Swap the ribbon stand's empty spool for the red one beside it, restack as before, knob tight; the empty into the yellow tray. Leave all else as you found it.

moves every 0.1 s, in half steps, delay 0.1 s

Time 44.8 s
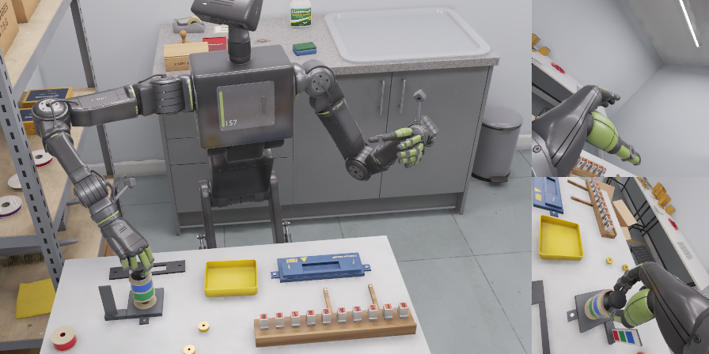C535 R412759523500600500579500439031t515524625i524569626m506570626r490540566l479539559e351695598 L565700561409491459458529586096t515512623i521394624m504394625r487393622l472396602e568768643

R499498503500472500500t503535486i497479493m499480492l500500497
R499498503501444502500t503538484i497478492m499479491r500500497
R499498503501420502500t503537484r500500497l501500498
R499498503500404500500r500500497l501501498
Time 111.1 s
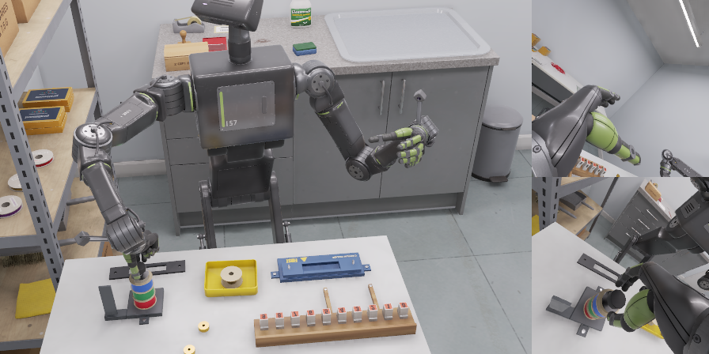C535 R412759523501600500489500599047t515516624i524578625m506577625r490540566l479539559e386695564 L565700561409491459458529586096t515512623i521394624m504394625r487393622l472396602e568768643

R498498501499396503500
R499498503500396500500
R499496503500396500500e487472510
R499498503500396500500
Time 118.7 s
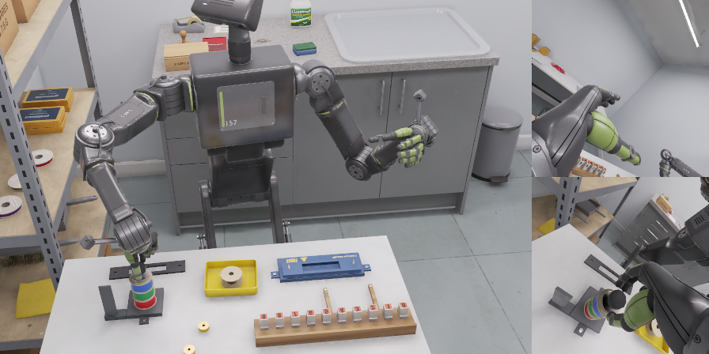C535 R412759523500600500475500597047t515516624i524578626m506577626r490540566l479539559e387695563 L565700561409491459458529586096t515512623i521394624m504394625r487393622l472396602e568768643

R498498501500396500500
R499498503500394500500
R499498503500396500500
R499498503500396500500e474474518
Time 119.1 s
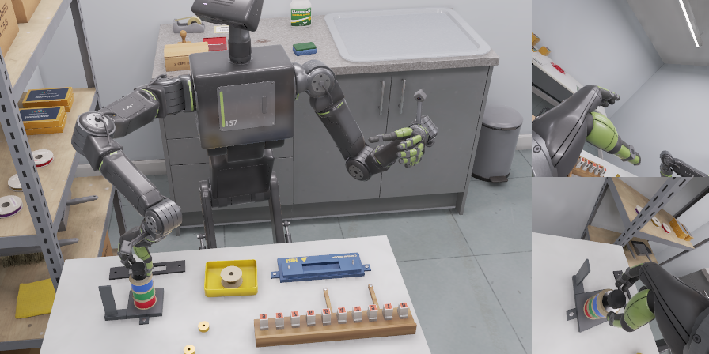C535 R412759523500600500414500551047t515516624i524578626m506577626r490540566l479539559e388687563 L565700561409491459458529586096t515512623i521394624m504394625r487393622l472396602e568768643

R499498503500396500500
R498498501500396500500
R498498501500396500500
R499498503500396500500e432508549
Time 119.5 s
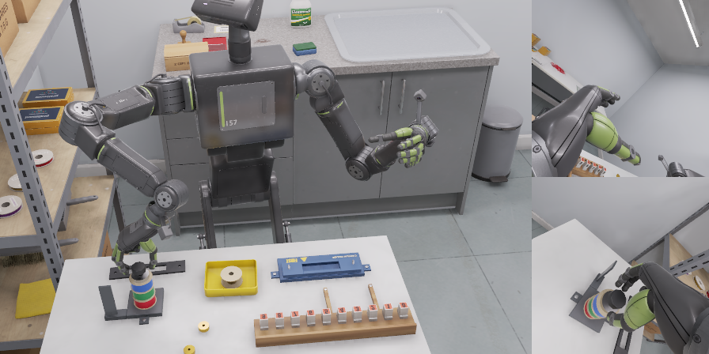C535 R412759523500600500401500486047t515516624i524578626m506577626r490540566l479539559e380683569 L565700561409491459458529586096t515512623i521394624m504394625r487393622l472396602e568768643

R499500503502396499500e419534559
R498498501500396500500
R498498501499396498500
R499498503499412498500e437534574
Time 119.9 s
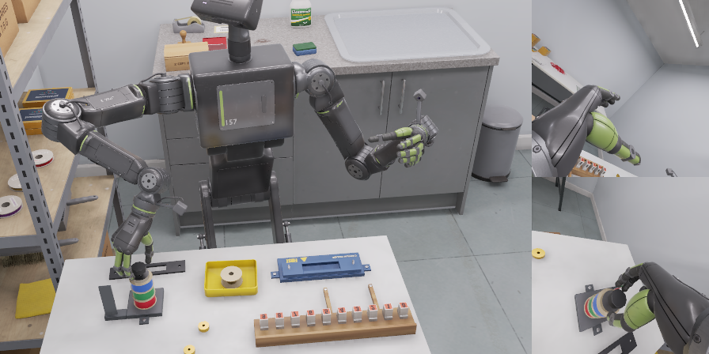C535 R412759523500600500447500415047t515516624i524578626m506577626r490540566l479539559e364687581 L565700561409491459458529586096t515512623i521394624m504394625r487393622l472396602e567768643

R498498501498452501500
R498498501
hold
hold
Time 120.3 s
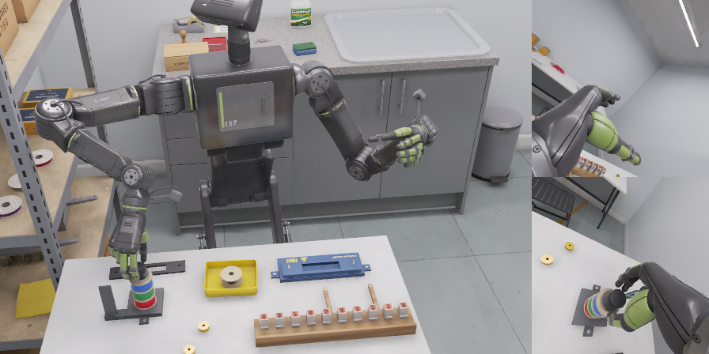C535 R412759523499600500476500403047t515516624i524578626m506577626r490540566l479539559e356691590 L565700561409491459458529586096t515512623i521394624m504394625r487393622l472396602e568769643

hold
hold
hold
R499498503
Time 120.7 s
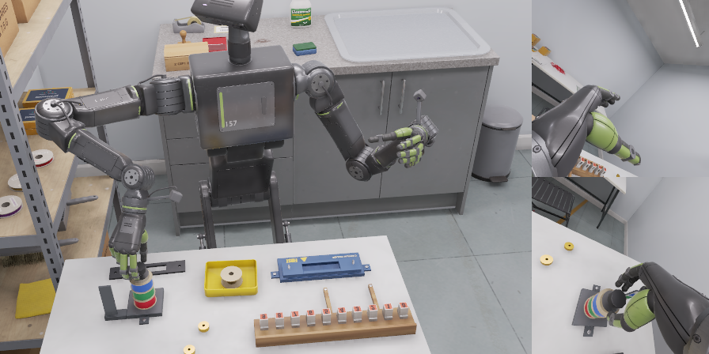C535 R412759523500600500476500403047t515516624i524578626m506577626r490540566l479539559e356691591 L565700561409491459458529586096t515512623i521394624m504394625r487393622l472396602e568769643

R499500503
hold
hold
Rt500503500i500496500m500496500
Rt500505500i500494499m500494499
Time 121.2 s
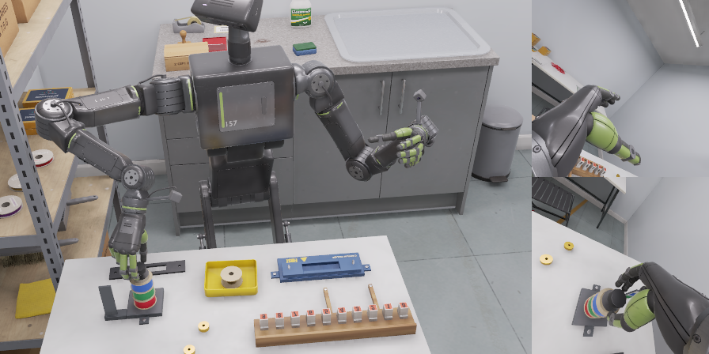C535 R411759523500600500476500403047t515516624i524578626m506577626r490540566l479539559e356691591 L565700561409491459458529586096t515512623i521394624m504394625r487393622l472396602e568769643

Ri500494499m500494499
Rt500504500i500495500m500495500
Rt500504500i500496500m500496500
Rt500504500i500496500m500496500
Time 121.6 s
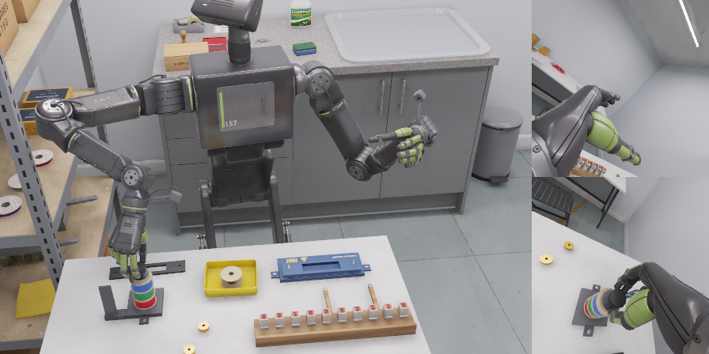C535 R411759523500600500476500403035t515521624i524571625m506570625r490540566l479539559e356691591 L565700561409491459458529586096t515512623i521394624m504394625r487393622l472396602e568769643

R499498503500502500500t500504500i500501500m501500500
R500498504500506500500t500501500
R502496503500516500500t501514497i499493499m500493498r500500499l500500499
R501498502500532500500t502528491i498484496m499485494r500500497l500500497
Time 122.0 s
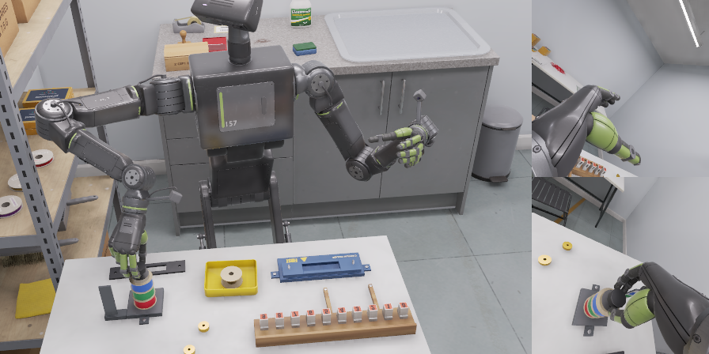C535 R411759524500600500472500404032t516524624i524571625m507570626r490540566l479539559e356691590 L565700561409491459458529586096t515512623i521394624m504394625r487393622l472396602e568769643

R501498502500564500500t503529489i498483495m499484493l501500497
R501498502500594500500t503526491i498486496m499487495r500500497
R501498502500610500500t503527491i497485496m499486495r500500497l501501498
R501496502500614500500t504531488i497483495m499484494l500500498
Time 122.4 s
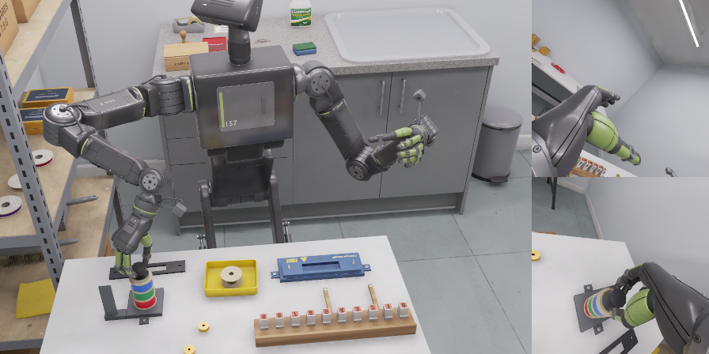C535 R412759524500600500427500431027t515526624i524568625m506568625r490540563l479539556e364690581 L565700561409491459458529586096t515512623i521394624m504394625r487393622l472396602e568769643

R499498503500612500500t505535485i497481494m500482493r500500497l500500498
R499498503499612503500t505538483i497479493m500481492r500500497l500500498e568494451
R498498504501612502500l500501498e568480458
R497498502500612500500r500501497l500501498e559488466
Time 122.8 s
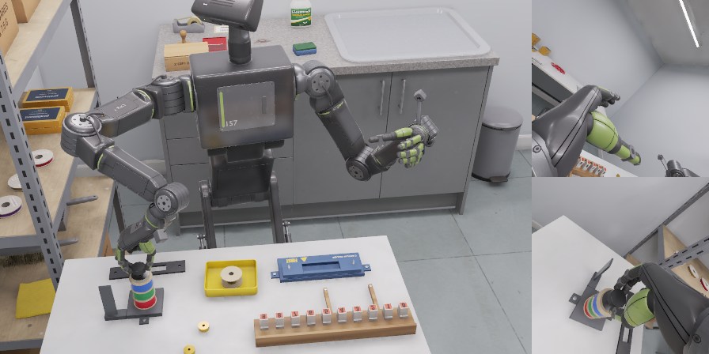C535 R412759524500600500400500508027t515526624i524568625m506567625r491540559l479540553e379690568 L565700561409491459458529586096t515512623i521394624m504394625r487393622l472396602e568768643

R497498502498612501500
R497498502498614501500
R498498504500614500500r499501499l500501499
R496498505500612500500
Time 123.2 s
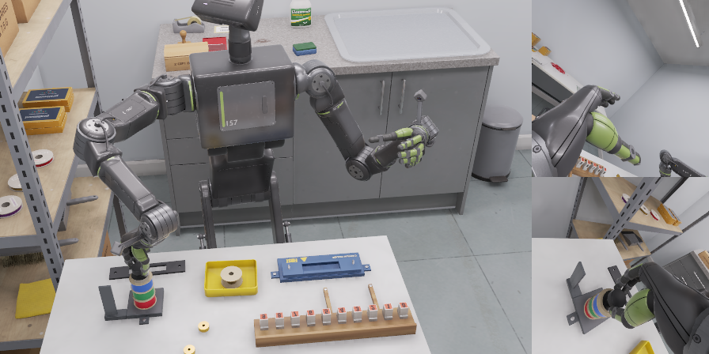C535 R412759523500600500439500579027t515526624i524568625m506567625r491541557l479541552e388691563 L565700561409491459458529586096t515512623i521394624m504394625r487393622l472396602e567768643

R496498505500612500500
R496498505498614501500r500502499
R496498505497614499500
R496498505499612498500
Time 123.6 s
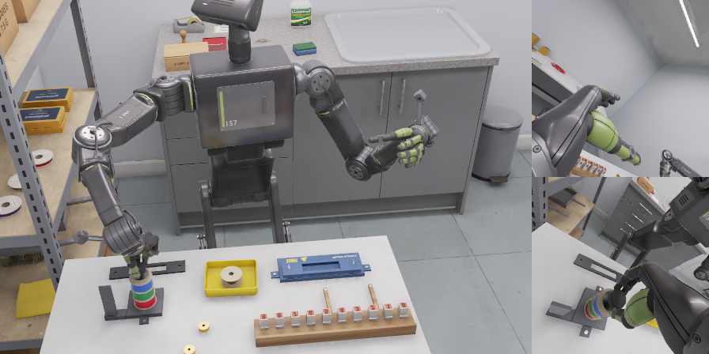C535 R412759523499600500518500598027t514526624i524568625m506567625r490543556l478542551e385696564 L565700561409491459458529586096t515512623i521394624m504394625r487393622l472396602e567768643

R496498505499612498500
R498498504498614501500
R498500504498614501500
R496498505497612499500e423492578
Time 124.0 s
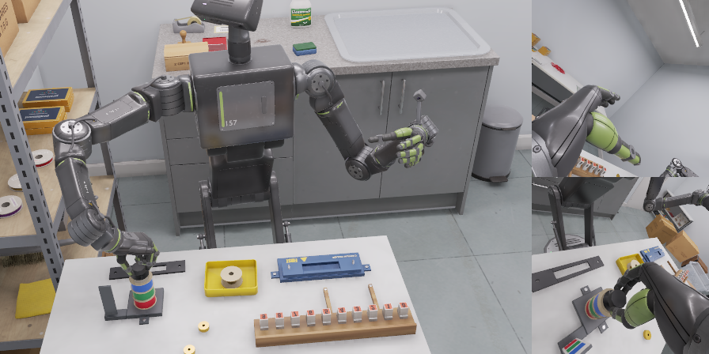C535 R412759523499600501585501553027t513526624i523568625m506567625r490543556l478542551e371697573 L565700561409491459458529586096t515512623i521394624m504394625r487393622l472396602e567768643

R496498505497614499500
R498500504497612499500
R498498504497600499500
R498498504497586499500t508538483
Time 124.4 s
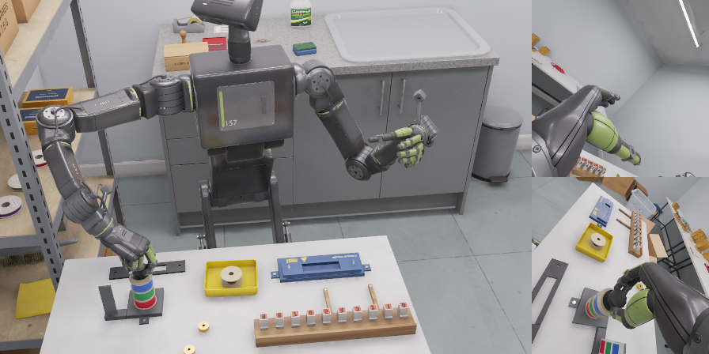C535 R412759523499600501597501475027t513526624i524568625m506567625r490543556l478542551e356696590 L565700561409491459458529586096t515512623i521394624m504394625r487393622l472396602e568768643

R499498506497572499500
R499498506497542499500
hold
R500498504
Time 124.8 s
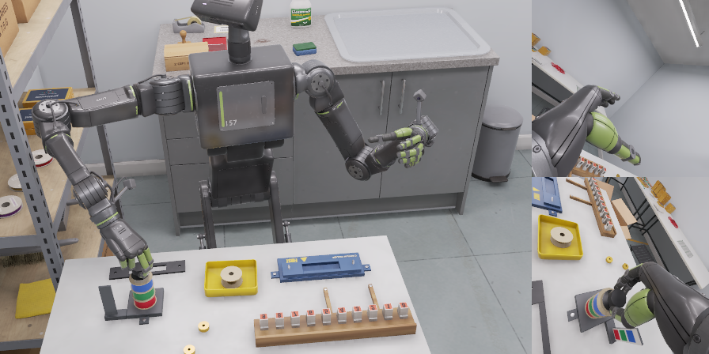C535 R411760523501600501578500437027t515526624i524568625m506567625r490543556l478542551e351696598 L565700561409491459458529586096t515512623i521394624m504394625r487393622l472396602e568768643

hold
Rt504528490i498485496m500487495
R500498504498496501500t501508498i499496499m500496499
R500498504498494501500t500499500i500501500m500501500
R500498504498488501500t500497500i500503500m500503500
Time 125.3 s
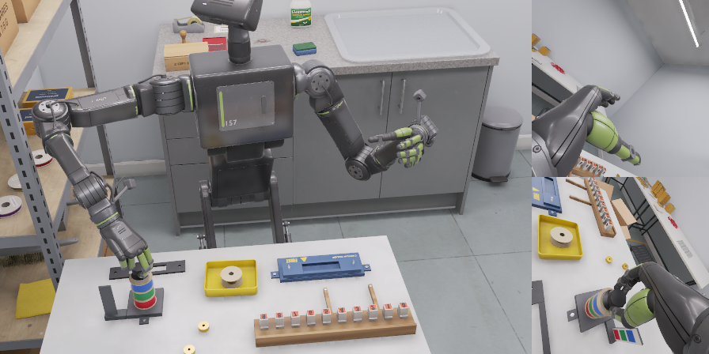C535 R411759523501600501579500438029t515525624i524569626m506568625r490543556l478542551e351696598 L565700561409491459458529586096t515512623i521394624m504394625r487393622l472396602e568768643

R500498504498476501500t500494500i500505500m500505500
R500500504498450501500t500489500i500510500m500510500r500499502l500499501
R501498502500426500500t500492500i500507499m501510499r500498506l501498505
R502496499500410500500t500497500i500502500m501504500r500498504l500499504
